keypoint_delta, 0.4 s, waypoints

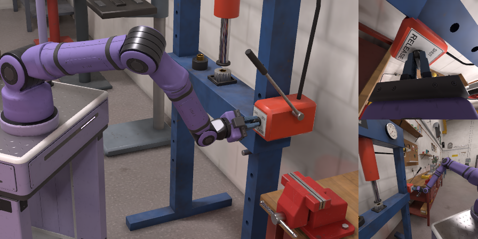R 271 836 1678, 91 0 41, -29 -71 64, 12. Camera 877, 1 44 90, 100 -3 0

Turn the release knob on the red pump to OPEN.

R500498499511523479491470520
